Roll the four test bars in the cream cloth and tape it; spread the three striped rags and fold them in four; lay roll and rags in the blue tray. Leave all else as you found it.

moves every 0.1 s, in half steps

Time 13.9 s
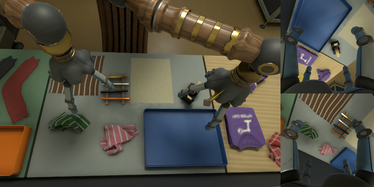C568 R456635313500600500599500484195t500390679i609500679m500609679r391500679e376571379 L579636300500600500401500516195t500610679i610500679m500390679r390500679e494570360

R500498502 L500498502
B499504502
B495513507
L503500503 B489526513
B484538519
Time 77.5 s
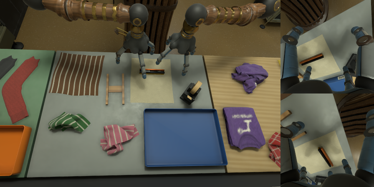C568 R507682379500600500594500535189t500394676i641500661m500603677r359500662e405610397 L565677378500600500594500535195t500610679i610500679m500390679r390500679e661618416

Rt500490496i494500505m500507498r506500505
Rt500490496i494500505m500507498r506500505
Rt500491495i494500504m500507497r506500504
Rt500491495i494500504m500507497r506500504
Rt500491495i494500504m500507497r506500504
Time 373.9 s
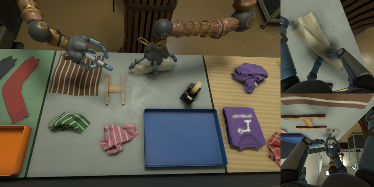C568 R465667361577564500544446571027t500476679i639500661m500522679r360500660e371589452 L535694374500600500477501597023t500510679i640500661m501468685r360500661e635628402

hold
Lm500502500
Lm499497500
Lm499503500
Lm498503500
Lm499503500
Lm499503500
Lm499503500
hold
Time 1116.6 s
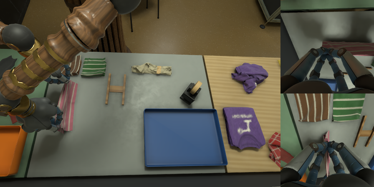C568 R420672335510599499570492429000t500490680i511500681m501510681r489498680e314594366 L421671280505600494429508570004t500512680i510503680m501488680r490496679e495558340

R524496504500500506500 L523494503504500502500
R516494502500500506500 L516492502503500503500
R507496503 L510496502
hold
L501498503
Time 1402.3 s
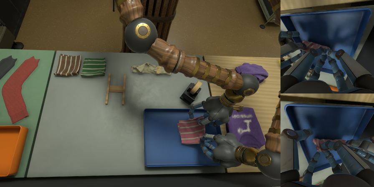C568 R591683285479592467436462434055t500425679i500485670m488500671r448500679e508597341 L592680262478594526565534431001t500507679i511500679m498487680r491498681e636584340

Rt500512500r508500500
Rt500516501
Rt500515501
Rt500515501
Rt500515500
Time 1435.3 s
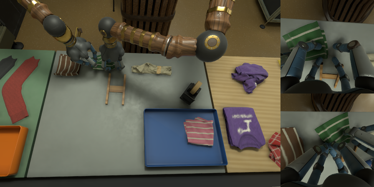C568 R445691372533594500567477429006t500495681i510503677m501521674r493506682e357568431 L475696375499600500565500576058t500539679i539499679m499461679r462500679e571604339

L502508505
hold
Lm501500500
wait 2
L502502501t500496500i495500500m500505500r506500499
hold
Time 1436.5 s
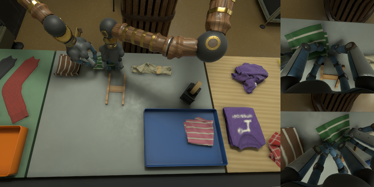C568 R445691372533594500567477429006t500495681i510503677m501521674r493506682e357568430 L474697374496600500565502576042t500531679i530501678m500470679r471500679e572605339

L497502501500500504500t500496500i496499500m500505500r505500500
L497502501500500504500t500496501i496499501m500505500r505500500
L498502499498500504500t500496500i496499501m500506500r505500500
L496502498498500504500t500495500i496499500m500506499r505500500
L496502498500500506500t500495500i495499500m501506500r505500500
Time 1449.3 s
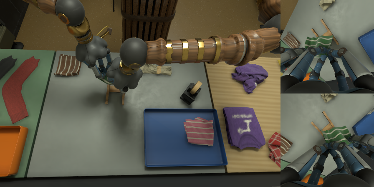C568 R470655338520597484507483402006t500495681i509503677m502521674r493506682e364567396 L491655323481597515598517511003t500510678i515501679m500487680r489502679e607574328

R531496478500510500500 L522496462500508500500t500484489i472499481m500529480r528498481e504496500
R524496484500506500500 L518498473500506500500t500489494i480499488m500521487r520498488
R515498491 L512498488t500491495i482499490m500519489r517498490
hold
L501498503498500499500r518498489
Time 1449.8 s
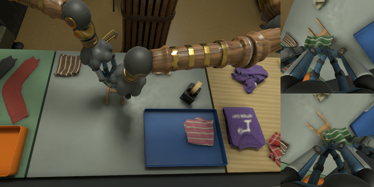C568 R474655335519597484503483402006t500495681i509503677m502521674r493506682e367569389 L494655317482597516598517507004t500511678i516501680m500487680r489502679e608573328

hold
hold
hold
R504498500 L504500500500502500500
R517498490499504502500 L512498488500506500500
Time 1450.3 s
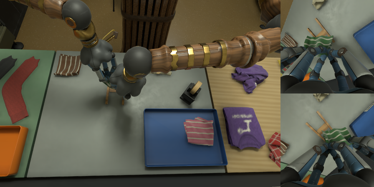C568 R474655335519597484503483402006t500495681i509503677m502521674r493506682e367569389 L494655317483597516598517506004t500511678i516501680m500487680r489502679e608573328

R531498478499510502500 L518498473500510500500
R544498468500514500500 L527500457500514500500
R550500462500518500500e542518435 L534502449500516500500
R558500459502522501500 L540500445500520500500t500488493i478499487m500523486r521498487
R565500453502524501500 L544500440499522502500t500486491i474499484m500526483r525498484e503494499
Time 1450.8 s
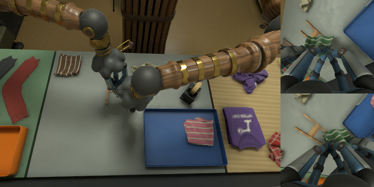C568 R487655324516597482487484402006t500495681i509503677m502521674r493506682e377574374 L503655304485597519598517490004t500510678i516501680m500487680r489502679e610573328

R570500451499524502500 L548500437499524502500t500483489i471499481m500530480r528498481e499492497
R575500451499526502500 L551500435498526499500t500481487i468499478m500533477r531498478
R576500452500528500500 L552500437498528499500t500479486i466499476m500535474r534498475
R578500452500528500500e583522431 L556502439498528499500t500478485i464499474m500536472r535498473
R577500454500528500500e586514434 L557502441498528499500
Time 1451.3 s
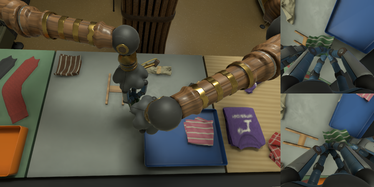C568 R507656309510598480463485408006t500495681i509503677m503521674r493506682e398581353 L517656286490597522592517466003t500510678i515501679m500488680r489502679e610572328

R579502457500528500500e587516441 L556502448498528499500m500536473r535498474
R576502462500528500500i469497477e587516447 L555502456498528499500
R574502468500526500500 L555504460498526499500
R572502472499518502500 L557504467499518497500
R573502476497512501500 L557504472501512498500e502496501
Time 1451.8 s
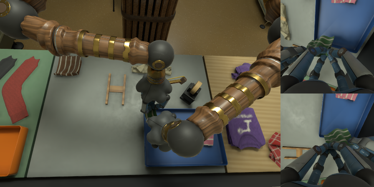C568 R527657299504598480444486419006t500495681i509503677m503521674r493506682e421585339 L532657274495597524583517446002t500510678i515502679m500488680r489502679e610571328

R575502477498508499500 L560504475500510500500t500481487i468498478m500533476r532498477
R575504477498508499500e577502471 L565504475498508499500t500487491i475498484m500525483r524498484
R576506478498508499500e581500473 L566508477498508499500t500491495i482498490m500519489r517498490
R578506478498508499500e581502477 L568508478500508500500
R578506480499508497500m497478487e581504482 L567508480501510498500
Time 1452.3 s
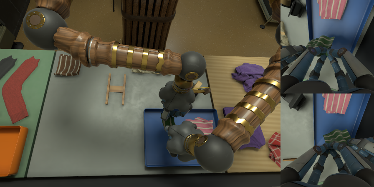C568 R548659293503598480437486424006t500495681i509503677m503521674r493506682e442586332 L550660267497597525578518440004t500510678i516502680m500487680r489502679e616571330

R572506482499510497500e580504485 L566508482501510498500
R567508485498510499500e576504490 L561508484500510500500t500489494i479498488m500521487r520498488
R564508487500508500500e572504493 L557508489500510500500t500490494i481498489m500520488r518498489
R558508491501508498500e564506496 L553508492501508498500
R552510495499508497500e556506500 L548510494501508498500
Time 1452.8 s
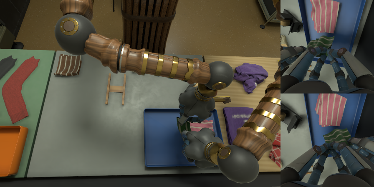C568 R564661289501598481431487429006t500495681i509503677m503521674r493506682e463586329 L565662263499597526573518434004t500510678i516501680m500487680r489501679e621571331

R545512497498506499500 L542512498
R541514500498502499500 L539514499498502499500
R539516501 L539516501
R537516500 L537516500
R535516499 L534518501
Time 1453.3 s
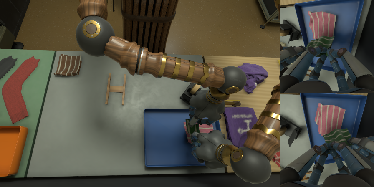C568 R576666288501598481429487431006t500495681i509503677m503521674r493506682e476588330 L577667262500597525571518432004t500510678i516501680m500487680r489501679e626574333

R532518500e540502503 L532520500
R528518501 L530518502
R523514501 L525514502e494506498
R517510501 L517510501
R510508502 L511508500
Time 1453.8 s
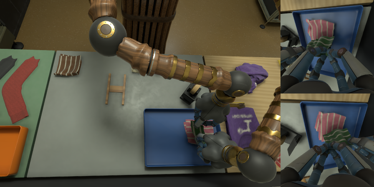C568 R584671287501598481429487431006t500495681i509503677m503521674r493506682e484589331 L585672261500597525571518432004t500510678i516501680m500487680r489501679e629575335

R503504503 L505504504
R499500502
hold
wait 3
R497498503 L497496503
R494498504 L494496504
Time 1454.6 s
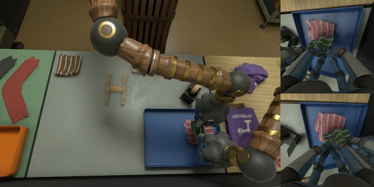C568 R585672287501598480429487431006t500495681i509503677m503521674r493506682e485589331 L585673261500597525571518432004t500510678i516501680m500487680r489501679e629576335

hold
hold
hold
hold
hold
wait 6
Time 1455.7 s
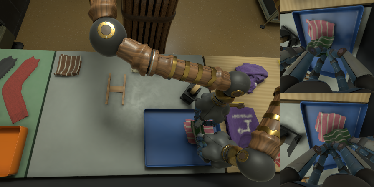C568 R584672287501598480429487431006t500495681i509503677m503521674r493506682e484589331 L585673261500597525571518432004t500510678i516501680m501487680r489501679e629576335

R512502503 L510500502
R523506503 L521504502
R527512503 L525508502
R523514503 L521512502
R512514503 L509514504
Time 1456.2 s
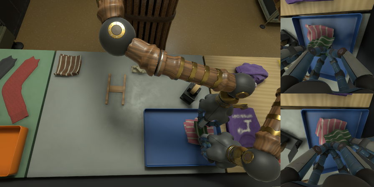C568 R590674287501598481429487431006t500495681i509503677m503521674r493506682e490590332 L590675261500597525571518432004t500510678i516501680m501487680r489501679e631577336

R502514501 L500514504
R497514501 L497516503
R497516503 L497516503
R492516503e504504502 L492514503
R488514504 L488512502
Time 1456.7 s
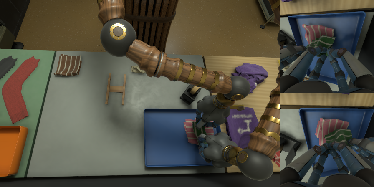C568 R590680287501598480429487431006t500495681i509503677m503521674r493506682e491592333 L590680261500597525571518432004t500510678i516501680m501487680r489501679e629580336

R480512500 L480512502
R471512501 L472512504
R469512502 L468514504e462508487
R471514503 L471514503
R473516502 L475512503500500500500
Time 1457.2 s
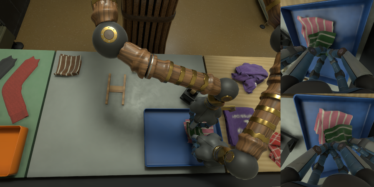C568 R583684287501598480429487431006t500495681i509503677m503521674r493506682e485595333 L583684261500597525571518432004t500510678i516501680m501487680r489501679e624582335

R475516503 L475514503
R476516501 L475516503
R475518503 L477516503
R477518503e487506501 L475516503
R477516503 L477516503
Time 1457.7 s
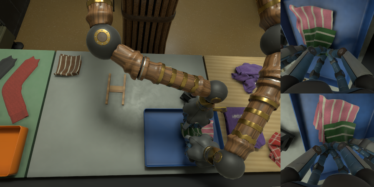C568 R577689287501598480429487431006t500495681i509503677m503521674r493506682e479598334 L577689261500597526571518432004t500510678i516501680m501487680r489501679e618585334

R476514501 L477516503
R475516503 L475516503
R473516502 L475514503
R475516503 L475514503
R480512502 L477512503
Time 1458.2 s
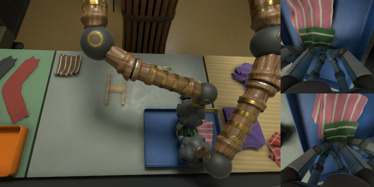C568 R570694287501598480429487431006t500495681i509503677m503521674r493506682e474601335 L570694261500597526571518432004t500510678i516501680m501487680r489501679e611588333

R484508502 L483508504
R491504501
L497500503t500489494i479499488m499522487r520499488
R497498501 Lt500487492i476499485m499525484r523499485
L498500504t500485490i473499482m499528481r527499482
Rt500528482i470497477r541495471 Lt500484489i472499481m499529480r528499481
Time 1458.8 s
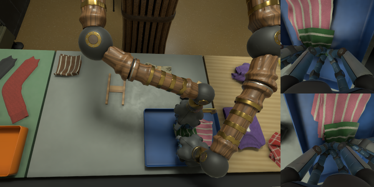C568 R569695287501598480429487431006t500495681i509503677m503521674r493506682e472602335 L569695261500597526571518432003t500510678i515501679m501487680r489501679e609589333

R497498503t500513491i480497485m497485492r527496481 L497500503497500501500t500492493i481499487m499519486r517499487
R496498505503500499500t500494496i503497496m497498500r500496493 L496500500496500500500t500509500i500499496m499499495r497499496
R495500507504500500500t500478498i518497502m497508505r480496497 L494500500494500500500t500515501i513498499m499485499r481498501
R493500506504500500500t500479499i521498503m497510506r477496500 L494498498494500500500t500515501i515498500m500482500r481498501
R494498504504500500500m499511505r477496500 L496498498494500500500t500514502i515498502m500483502r484499502e493494497
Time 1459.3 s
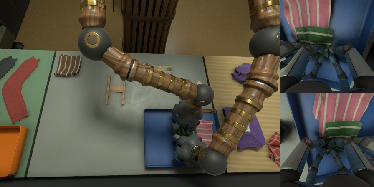C568 R568695288501599483429489430034t500474679i526500678m500528678r475501680e472602335 L568695260500598522571515431031t500524678i527500678m500474678r474500678e611589333

R494498504504500500500t500493500i508500501m500504502r489498500 L496498498494500500500t500508501i506500501m500493501r494500500e493494497
R495498507504500500500i502500500m500501500r497499499 L496498500496500500500i501500501r497500501
R495500507r501500500 L496500500496500500500t500503501
R496498505504500502500 L494500498494500500500t500501501i499500500
R495500507504500500500 L494500498494500500500t500497499i494500497m500506498r506500498
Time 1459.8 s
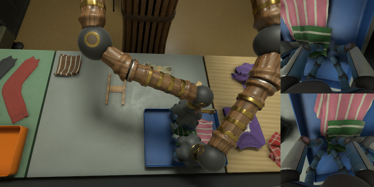C568 R567695289501599487429491430040t500470679i530500679m500530679r470500679e472602335 L567695259501599516571511430040t500529678i530500679m500470679r470500679e613587333

R495498507504500500500 L494500500496500500500t500493497i489500495m500511495r511500495
R493500506504500500500 L494500500496500500500t500493497i490500495m500511495r511500495
R494498504 L496498500496500500500t500504501i505500502m500496502r495500502
R493496506503500499500 L496494500496500500500t500506503
R495484507e499488493 L496482500i508500504
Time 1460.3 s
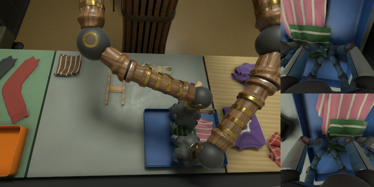C568 R566695290501600490429494430040t500470679i530500679m500530679r470500679e470602335 L566695258500599513571509430037t500529678i528500678m500472678r472500678e615587334

R495470507500500500500 L496468498
R496460505497500501500 L496460498
R496460505 L496460500502500501500
R496462505 L495460502504500500500
R494462504498500499500 L496462500
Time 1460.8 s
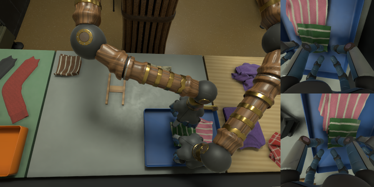C568 R566686291501599489429493430040t500470679i530500679m500530679r470500679e468598333 L566686257500599514571510430039t500530679i530500679m500471678r470500678e617583333

R494462504 L496462500
R496464505497500501500e497482492 L496464500502500501500e487482490
R498478504e502484494 L497476501
hold
R497498501
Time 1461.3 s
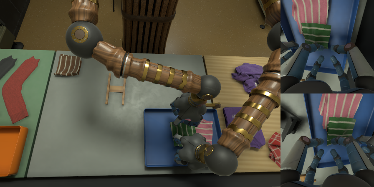C568 R565679292501599487429492430040t500470679i530500679m500530679r470500679e466595332 L565680257500599515571511430039t500530679i530500679m500471678r470500678e618579332

hold
R495496502t500497500i503500500m500503500r497500500 L497494503t500503500i503500500m500497500r497500500
R483484510500496500500t500491500i508500500m500509500r491500500 L486482507500496500500t500509500i508500500m500491500r491500500
R467468517500492500500 L475468509498494499500i509500500m500491500
R450454522500490500500 L464456513498490499500i506500500
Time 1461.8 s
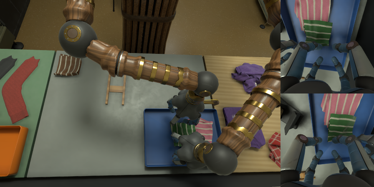C568 R562676293501599487431492428054t500463679i536500679m500536679r464500679e461594332 L563676257500599515573510432053t500537679i536500679m500464678r464500678e618577332

R438448529500488500500e431480499 L456448518498488499500
R431448532500488500500e426478502 L450446521498488499500
R425452534502488501500e422480506 L448450522498486499500
R423462533502488501500e421486513 L444462525498488499500
R423474533502488501500e423490518 L444472525497488501500
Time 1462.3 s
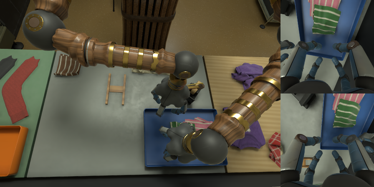C568 R541663302504599486441491420058t500461679i538500679m500539679r461500679e439589334 L548663263499599511581508442057t500539679i538500679m500461679r461500679e619571330

R425486534502482501500e426492521 L447482528499482502500
R425494534504476502500e426492526 L448492531500478500500
R423498535503476503500e425492529 L446496536500476500500
R418498535501478503500e423490533 L445496540500476500500
R417498537502478501500e421490539 L445496544500478500500e480502496
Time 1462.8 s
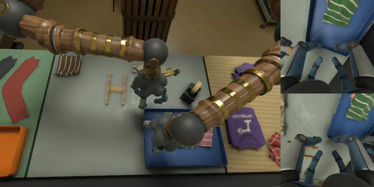C568 R522661310505599488457491410058t500461679i538500679m500539679r461500679e417587342 L535662271497599510591507458057t500539679i538500679m500461679r461500679e616571329

R416498536502480501500e421486545 L442496545499480502500e479502493
R414498536502480501500e421484549 L441496549499482502500e478506495
R413500537502482501500e422484552 L441498553502482501500e475508498
R413498537501482503500 L441498553502482501500e472506495
R413498537501482503500 L440498555500482500500
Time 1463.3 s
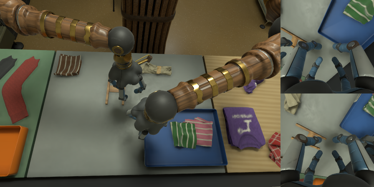C568 R496661321507599489477491403058t500461679i538500679m500539679r461500679e394582357 L516661285495599509597507477057t500539679i538500679m500461679r461500679e611571328

R413498537502482501500 L441496558500484500500
R413500537502484501500 L441498558499484502500
R415500538501484503500e436470571 L439498557499482502500
R417500537502482501500e442464571 L441498558500482500500
R418498535502482501500 L441498558500482500500
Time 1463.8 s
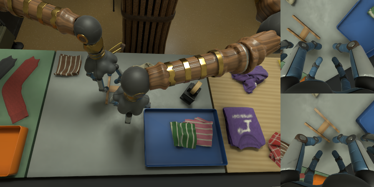C568 R472661330509599491493491401058t500461679i538500679m500539679r461500679e375575378 L499661300494600507600507494057t500539679i538500679m500461679r461500679e603572327

R420500536502482501500 L439498557500482500500e454506496
R420500536501480503500 L439498557500480500500e450504496
R420502536501480503500 L439500559500480500500e449506498
R418504535501480503500 L436504565500480500500e448508500
R416504536501480503500 L433506567500480500500
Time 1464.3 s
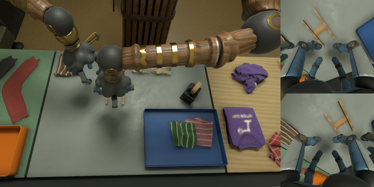C568 R452662339509599493510492401058t500461679i538500679m500539679r461500679e362565401 L484661315493600506599506511057t500539679i538500679m500461679r461500679e590574327

R415506538501480503500 L432506569500482500500
R414508540501480503500 L431508571498482499500
R415510538501482503500e483460571 L430510570498480499500e427510509
R416512536501482503500 L430510570500480500500e424510512
R418514535501480503500 L432512569500480500500e424516516
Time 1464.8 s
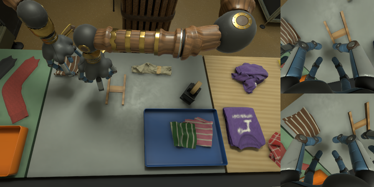C568 R426666350509600495531493405058t500461679i538500679m500539679r461500679e357555423 L462665335494600504595505531057t500539679i538500679m500461679r461500679e571577329

R423514535501480503500 L434514570498480499500e427516519
R427514535501480503500 L436514566498480499500e428516522
R430514532501478503500 L439514563500478500500e429516525
R436516530501476503500 L444516557500476500500e433516526
R444516526501476503500 L448516552497476501500e435514527
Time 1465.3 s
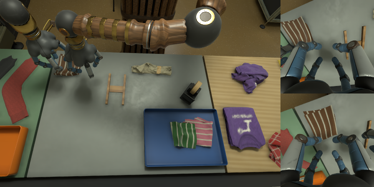C568 R406670359508600498550494414058t500461679i538500679m500539679r461500679e356548437 L445669352495600502586503551057t500539679i538500679m500461679r461500679e552581335

R451516523501474503500 L452516547497474501500
R459516520500474504500 L456516543498474499500
R466518519500480504500 L461520536498480499500
R471522518501488503500 L465524533500488500500
R472528516501490503500 L466528529500492500500
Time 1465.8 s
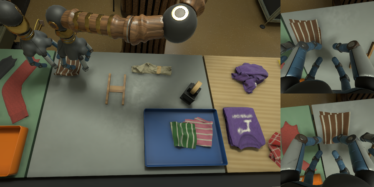C568 R396675363506600500565496424058t500461679i538500679m500539679r461500679e356546442 L434675361496600500576503565057t500539679i538500679m500461679r461500679e538585342

R474532515501490503500 L467530527500490500500
R478530512501492503500 L470532524500490500500e455512531
R482528512501492503500 L474532520500492500500
R488524508499492502500 L480524516500494500500
R493518506499494502500 L488518512500494500500
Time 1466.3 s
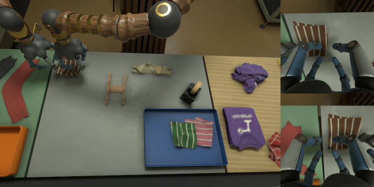C568 R390684366505600501571497430058t500461679i538500679m500539679r461500679e356550442 L426683367498600501570501571057t500539679i538500679m500461679r461500679e528589350

R498508506 L495508507
hold
hold
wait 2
R504498502 L504498502
hold
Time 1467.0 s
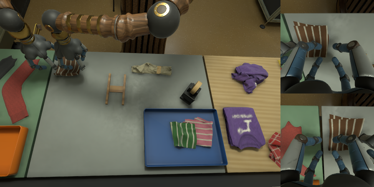C568 R390685366504600501572498431058t500461679i538500679m500539679r461500679e356551442 L425685367497600500569501572057t500539679i538500679m500461679r461500679e527590351

R504498500
L504498502
hold
R503498503
R503504503 L501504503
